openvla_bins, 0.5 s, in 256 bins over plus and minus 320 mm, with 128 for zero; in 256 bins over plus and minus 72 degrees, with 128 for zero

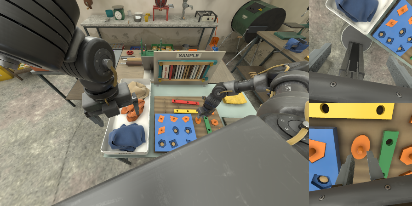R 360 106 802, 0 59 81, 97 -20 15, 26. L -118 46 348, 0 59 81, 93 -31 22, 110. Camera 789, 0 -59 -81

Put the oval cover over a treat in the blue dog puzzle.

128 137 140 128 128 128 59 128 128 128 128 128 128 255
